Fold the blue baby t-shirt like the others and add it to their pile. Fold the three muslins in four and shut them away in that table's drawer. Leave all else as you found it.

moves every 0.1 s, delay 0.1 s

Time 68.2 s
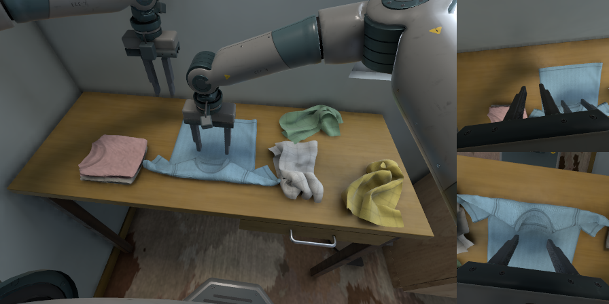C553 R480639354501600500401501513076e555538333 L444611390500600500600500492035e380533332 E507553

hold
hold
hold
hold
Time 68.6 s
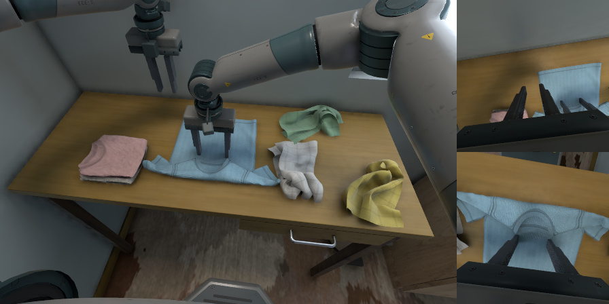C553 R480642354500600500401500512076e555540333 L444611392500600500599500488035e382533334 E507553

hold
R500499496
R500499491
R499499485
R499499481
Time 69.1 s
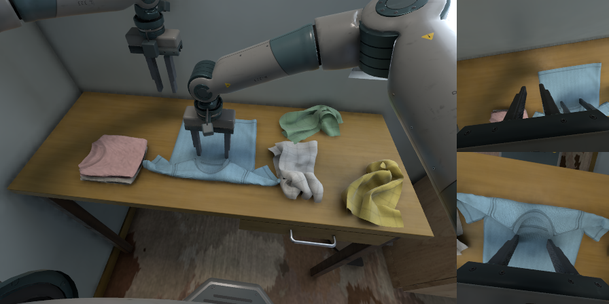C553 R480642353500600500401500512076e555540333 L444611392500600500599500488035e382533334 E507553

R498500477
R498500475
R498499473
R498499473
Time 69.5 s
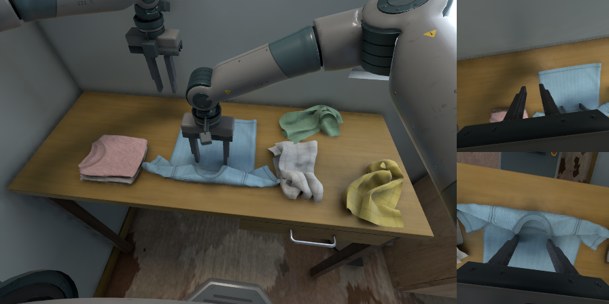C553 R479643346500600500401500512076e555539333 L444611392500600500599500488035e382533334 E507553

R498499473 L501499499
R498499473
R498498473
R498498473e492494499
